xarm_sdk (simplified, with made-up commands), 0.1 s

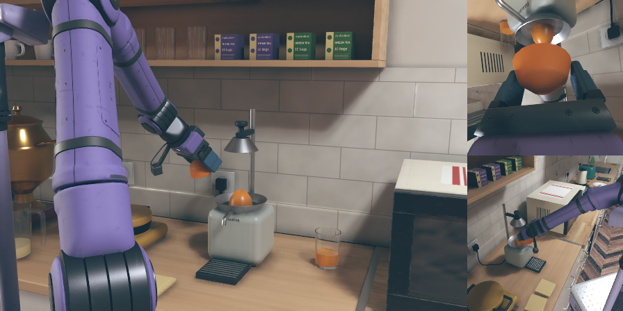R 574 480 294, 71 17 -69, -25 97 -1, 76. Camera 155 -695 539, 38 91 -18, 92 -39 1
arm.set_servo_cartesian([574.1, 479.6, 293.5, -178.8, 46.5, -164.9])
arm.set_gripper_position(687)

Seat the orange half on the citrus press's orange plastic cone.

arm.set_servo_cartesian([574.8, 479.4, 293.4, -178.9, 46.5, -164.9])
arm.set_gripper_position(662)
